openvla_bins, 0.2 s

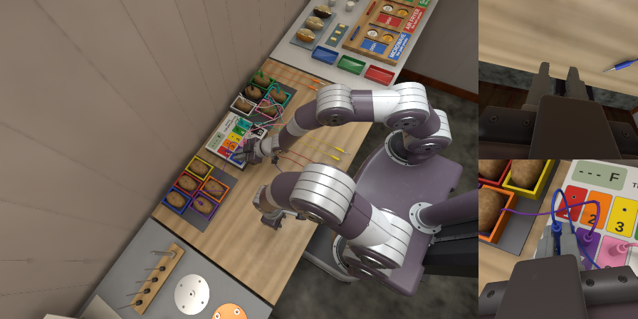R -9 -15 1042, -70 18 69, 10 -93 34, 11. L 141 211 875, 30 46 84, 46 -84 29, 26. Base. Camera 1017, -12 -38 -92

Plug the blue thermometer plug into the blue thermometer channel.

128 128 128 129 127 128 71 128 128 128 128 128 128 69 128 128 128
